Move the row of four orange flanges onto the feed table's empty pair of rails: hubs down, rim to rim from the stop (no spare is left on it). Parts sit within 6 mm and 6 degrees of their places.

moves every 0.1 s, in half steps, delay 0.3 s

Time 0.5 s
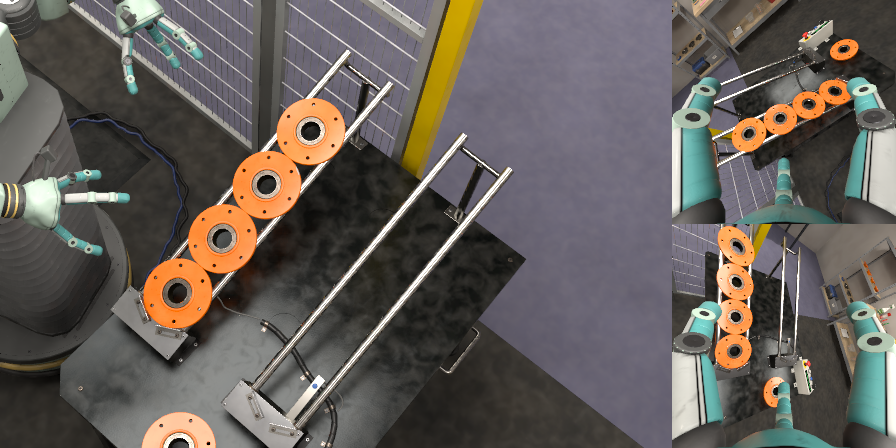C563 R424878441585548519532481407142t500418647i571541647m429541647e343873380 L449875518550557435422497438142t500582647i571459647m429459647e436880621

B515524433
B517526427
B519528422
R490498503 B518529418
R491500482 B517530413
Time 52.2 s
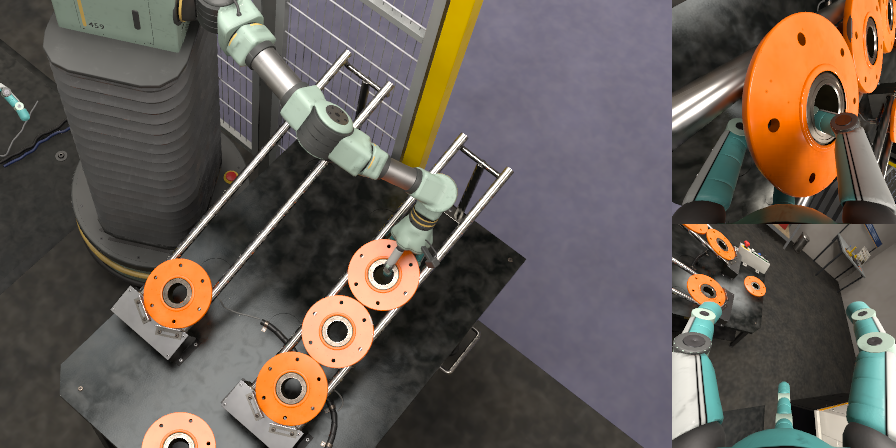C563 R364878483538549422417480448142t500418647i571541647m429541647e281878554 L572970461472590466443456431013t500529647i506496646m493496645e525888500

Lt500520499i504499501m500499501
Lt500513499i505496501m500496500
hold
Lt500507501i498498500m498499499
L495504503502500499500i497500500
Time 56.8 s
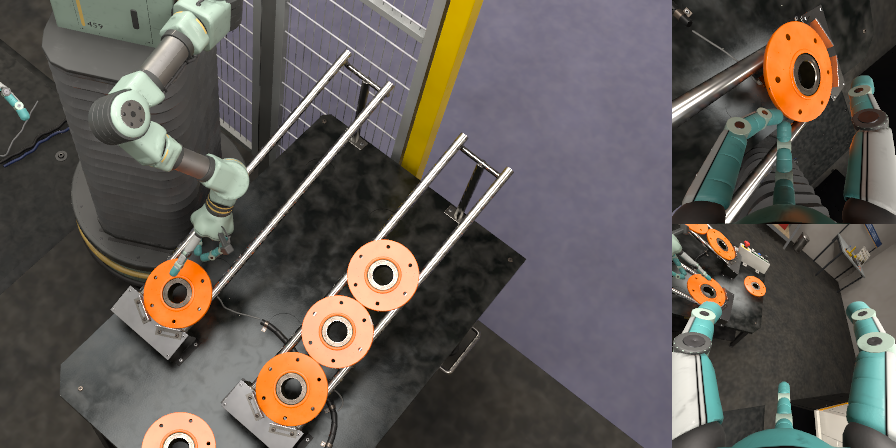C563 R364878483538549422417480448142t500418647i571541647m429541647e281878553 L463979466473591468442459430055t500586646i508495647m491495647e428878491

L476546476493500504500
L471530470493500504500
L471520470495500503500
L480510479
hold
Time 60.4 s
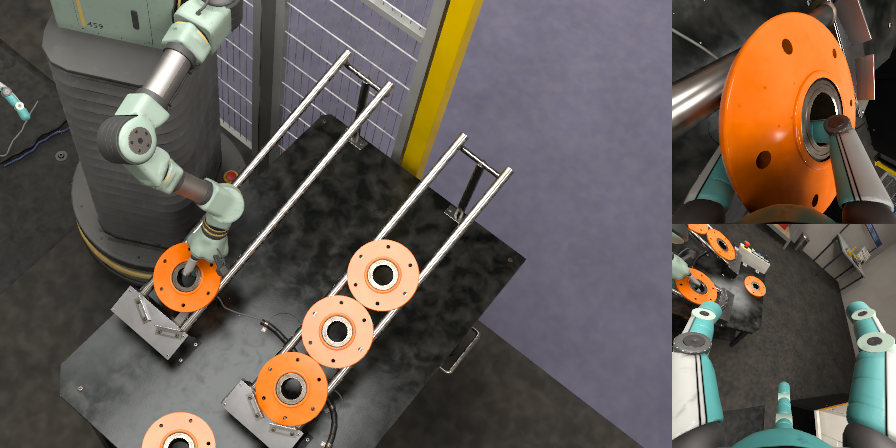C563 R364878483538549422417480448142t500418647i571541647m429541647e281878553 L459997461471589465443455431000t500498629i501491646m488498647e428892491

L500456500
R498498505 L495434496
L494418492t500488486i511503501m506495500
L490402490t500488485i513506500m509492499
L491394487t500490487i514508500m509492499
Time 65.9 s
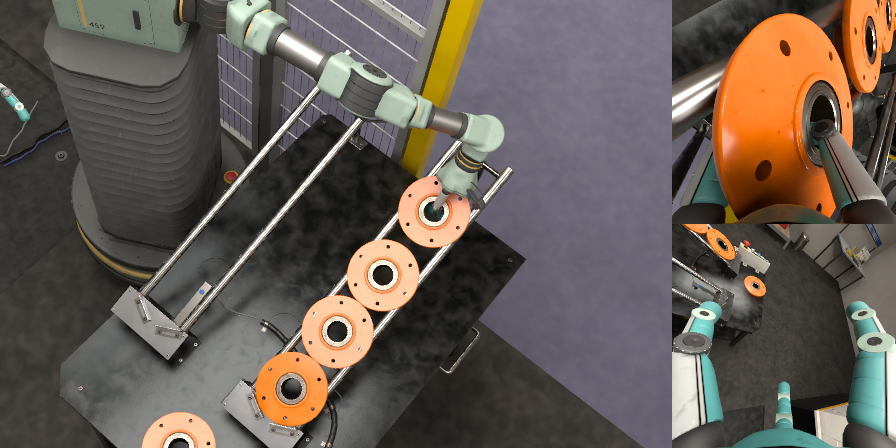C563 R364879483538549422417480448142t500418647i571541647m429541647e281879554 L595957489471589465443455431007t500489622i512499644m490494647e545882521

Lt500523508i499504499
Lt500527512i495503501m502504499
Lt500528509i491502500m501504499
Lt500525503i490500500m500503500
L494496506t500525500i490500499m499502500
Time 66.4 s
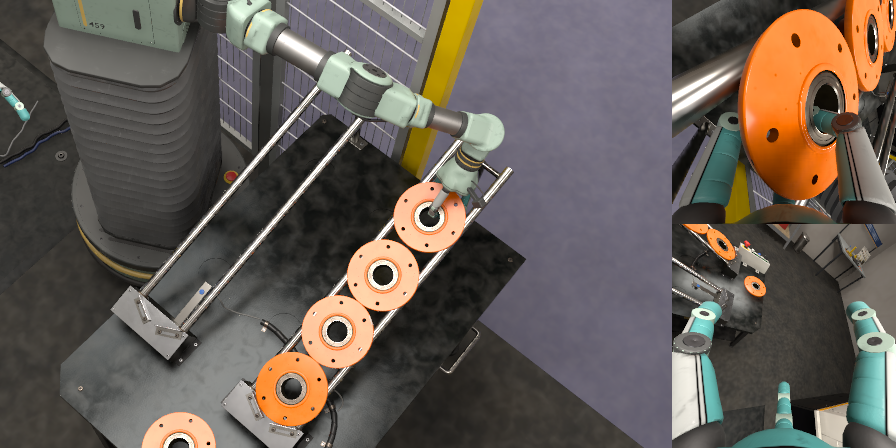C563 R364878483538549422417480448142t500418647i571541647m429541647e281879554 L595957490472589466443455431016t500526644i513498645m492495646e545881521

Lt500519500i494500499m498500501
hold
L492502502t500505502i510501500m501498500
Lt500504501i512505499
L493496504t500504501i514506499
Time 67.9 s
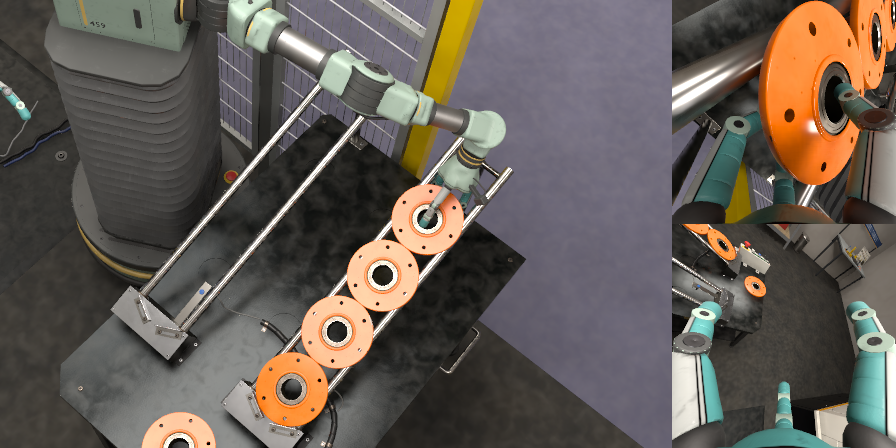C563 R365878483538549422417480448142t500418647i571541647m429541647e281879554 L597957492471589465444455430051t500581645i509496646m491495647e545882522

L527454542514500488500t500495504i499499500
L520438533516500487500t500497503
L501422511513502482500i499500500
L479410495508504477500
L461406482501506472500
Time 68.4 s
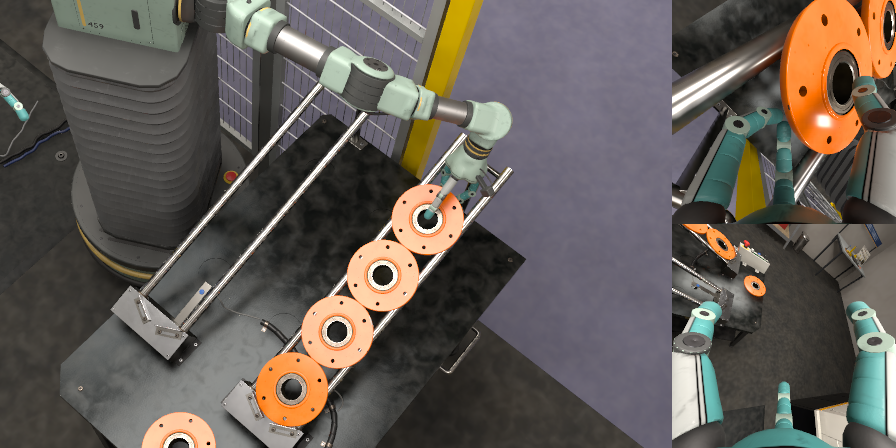C563 R364878483538549422417480448142t500418647i571541647m429541647e281878553 L603950498479594474440466427055t500586645i509495646m491495647e546878523

L455410479498506471500
L461428482499506476500
L471448488498504483500
L485470497500502491500
hold
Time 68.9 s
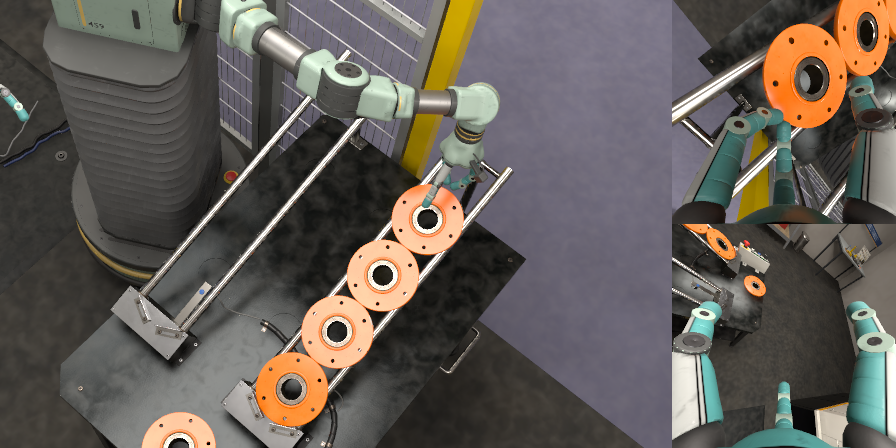C563 R364879483538549422417481448142t500418647i571541647m429541647e281879553 L597931495497597477432481429055t500586646i509495646m491495647e529864506

hold
hold
hold
hold
hold
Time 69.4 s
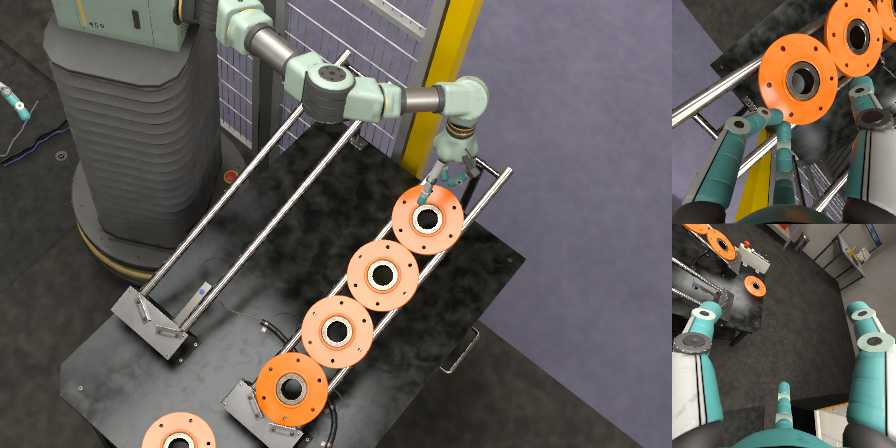C563 R364878483538549422417480448142t500418647i571541647m429541647e281878553 L595927494500597477431483429055t500586646i509495646m491495647e525861503

hold
L496498502
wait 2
L478486501497502495500t500480503i530482502m470483501
L457474496497502490500t500477501i539477502m461477501
L430456487496502484500t500491499i546473499m454474499
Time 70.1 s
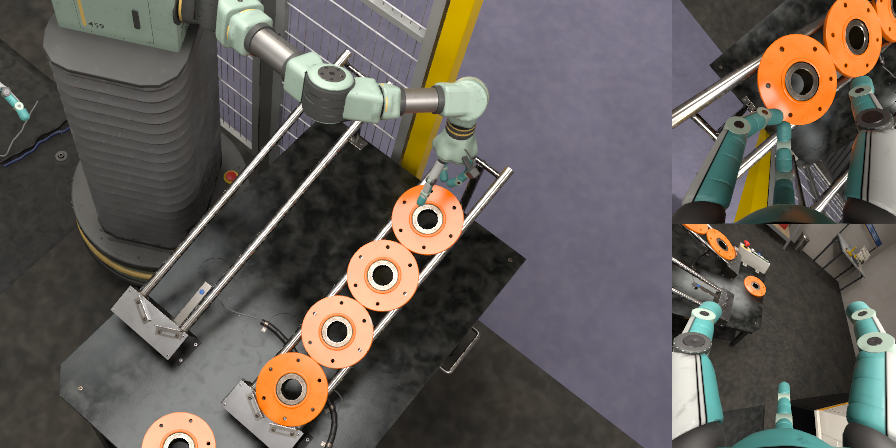C563 R364878483538549422417480448142t500418647i571541647m429541647e281878553 L595927494500597477431483429055t500586646i509495646m491495647e525861503

L414446482497502481500t500511498i538478497m462478497
L403440479496504480500t500514500i527484497m473485497
L399440481498504479500
L402442482498504479500t500505499
L408444485496504480500
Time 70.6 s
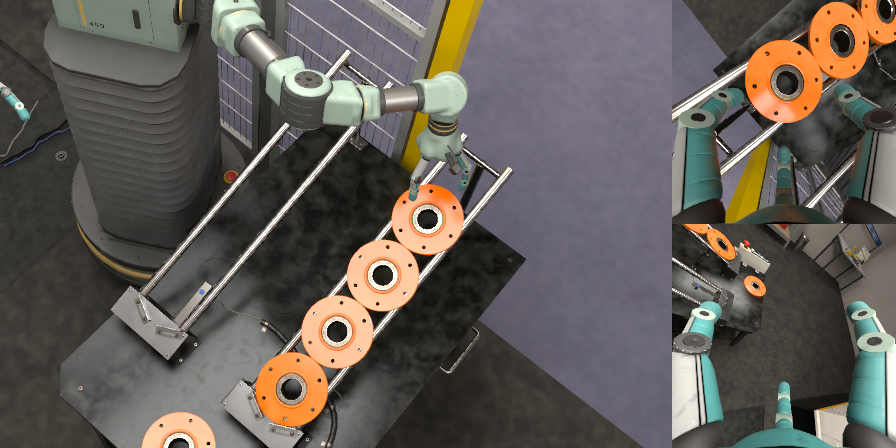C563 R364878483538549422417480448142t500418647i571541647m429541647e281878553 L583920491509596474429488431129t500576647i562464648m438464648e505856493

L425454488496502484500t500501499
L443466492498502488500
L469480496
hold
hold
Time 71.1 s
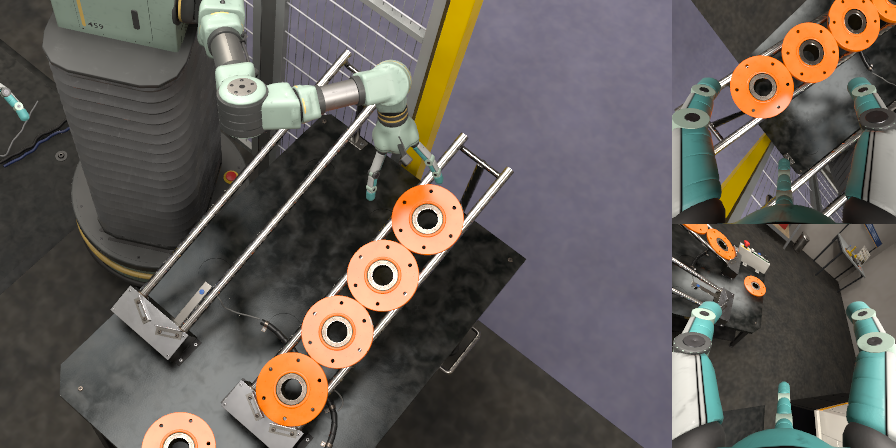C563 R364878483538549422417480448142t500418647i571541647m429541647e281878553 L564908486524593471426498433142t500582646i571459646m429459646e481853487

L499498503
hold
hold
hold
L497498504
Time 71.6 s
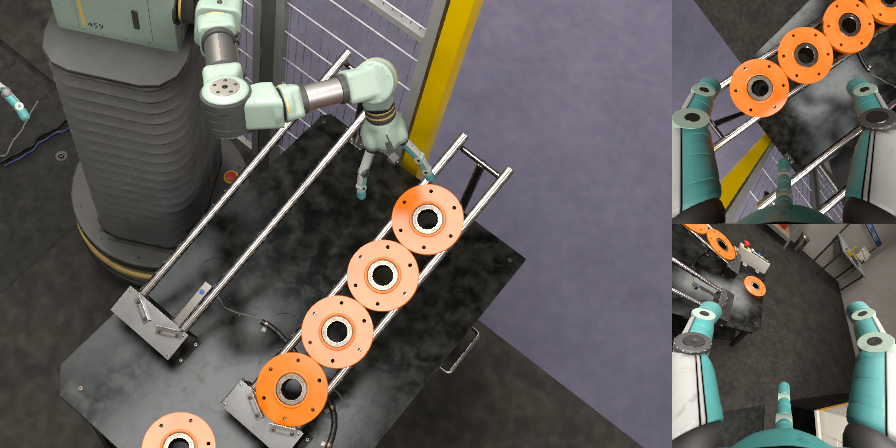C563 R364878483538549422417480448142t500418647i571541647m429541647e281878553 L562907486525592471426499433142t500582646i571459646m429459646e478853487

hold
hold
hold
hold
hold
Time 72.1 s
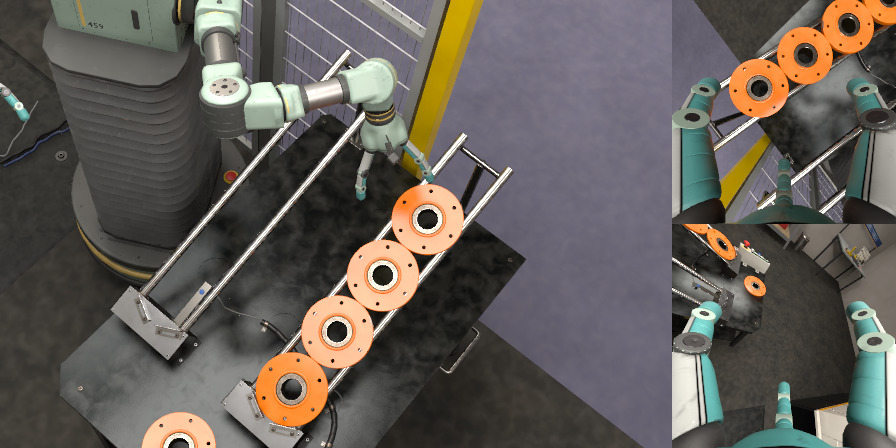C563 R364878483538549422417480448142t500418647i571541647m429541647e281878553 L562907485525592471425499433142t500582646i571459646m429459646e478853487

hold
hold
hold
hold
hold
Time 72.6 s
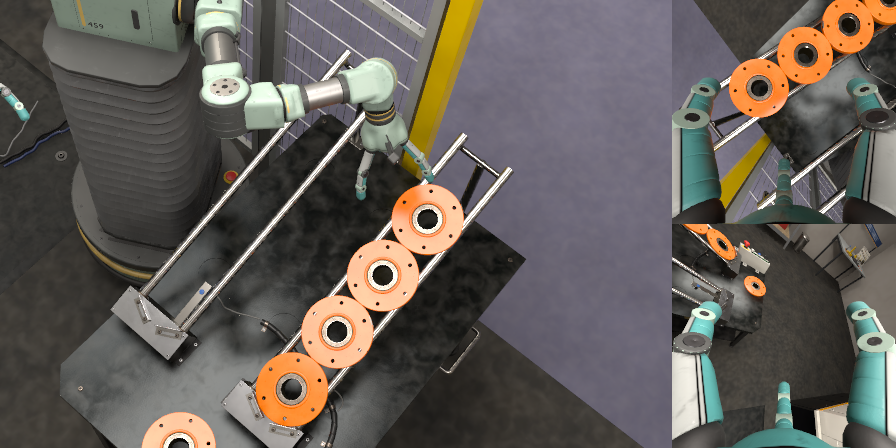C563 R364878483538549422417480448142t500418647i571541647m429541647e281878553 L562907486525592471426499433142t500582646i571459646m429459646e478853487

done
